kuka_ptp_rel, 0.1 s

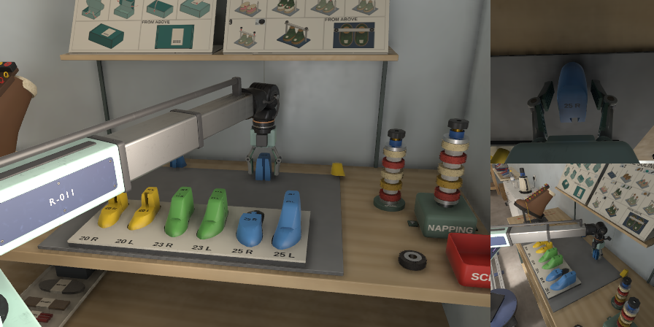R joints -14 91 204 204 0 -91 -23, 893 208 33, 0 1 -100, 60 -80 -1, 65. Torso joints 531. Base. Camera 38 -641 532, 63 68 -37, 73 -68 -2

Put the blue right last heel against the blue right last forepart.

PTP_REL {A1 0.00, A2 -0.07, A3 0.1, A4 0.1, A5 0.00, A6 0.06, A7 0.00}
GRIP(32.4)
